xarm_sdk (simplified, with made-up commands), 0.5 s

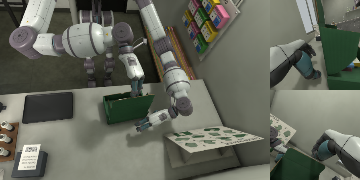R 786 103 351, 43 4 -90, 90 6 43, 0, tips 22 49 153, 30 65 155, 6 64 155. L 852 182 89, -15 -44 -88, -48 81 -33, 70, tips 21 -13 153, 30 -103 154, 5 -103 154. Base. Camera 1132 -73 1005, -46 23 -86, 19 97 16
right.set_servo_cartesian([786.4, 103.4, 351.2, 154.3, -0.2, 94.2])
right.set_gripper_position(0)
right.move_thumb(21.6, 48.7, 153.3)
right.move_index(29.6, 65.3, 155.0)
right.move_middle(6.1, 64.4, 154.6)
left.set_servo_cartesian([851.5, 181.5, 88.7, -159.6, -19.3, -156.5])
left.set_gripper_position(499)
left.move_thumb(21.0, -13.1, 152.8)
left.move_index(30.2, -103.4, 154.2)
left.move_middle(5.4, -103.3, 154.2)
base.move(0.0, 0.0, 0.0)

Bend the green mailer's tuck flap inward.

right.set_servo_cartesian([786.7, 103.7, 350.8, 154.4, -0.4, 94.4])
right.move_thumb(22.9, 62.6, 148.1)
right.move_index(29.6, 55.1, 150.7)
right.move_middle(5.9, 59.5, 152.1)
left.set_servo_cartesian([834.9, 131.0, 63.7, -158.9, -16.6, -175.6])
left.move_thumb(21.0, -12.8, 152.8)
left.move_index(30.2, -103.6, 154.2)
left.move_middle(5.4, -103.5, 154.3)
base.move(0.2, 0.0, 0.0)
